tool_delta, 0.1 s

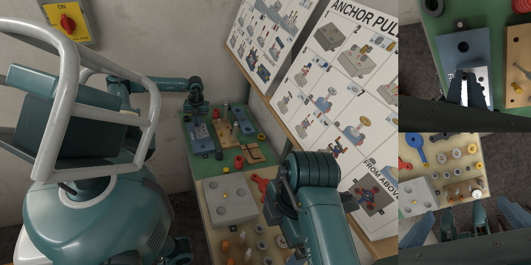R 151 482 198, 0 100 0, 16 0 -99, 110. L -32 712 812, 0 100 0, 98 0 -18, 11. Base. Camera 1605, -2 69 72, 100 3 0

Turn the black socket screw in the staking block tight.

R500500501 L500500500500500555489 B500500500
